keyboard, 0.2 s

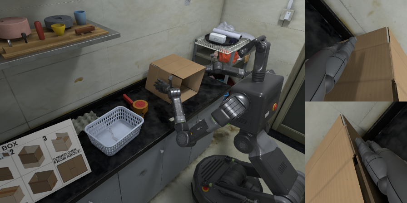R 305 767 1468, -94 14 -32, -28 28 92, 29, tips 57 104 74, 27 144 96, 4 152 104, -18 145 97, -40 122 87. L 129 784 1306, 38 14 91, 90 -29 -33, 29, tips 55 -104 74, 27 -140 101, 5 -156 99, -17 -145 97, -40 -121 87. Base. Camera 934, 1 60 80, 100 -2 0

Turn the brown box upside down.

R> a6 f11 s8 i3 e1 j2 x1 thumb -1 0 0 middle 0 -2 2 L> d11 r2 w7 i2 q1 j2
